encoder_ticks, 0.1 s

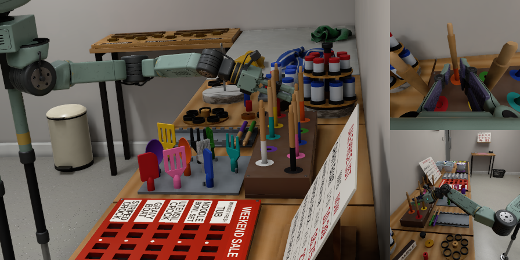R joints -47 81 81 94 149 51 -50, 996 -14 145, 92 -8 -38, -12 -99 -9, 20. Torso joints 596. Base. Camera 948 -1878 655, -12 94 -31, 99 10 -8
1517,2973,2971,3114,3745,2628,1478,20,596,0,0,2048

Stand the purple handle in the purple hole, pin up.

1508,3072,3009,3146,3610,2714,1600,20,599,0,0,2048
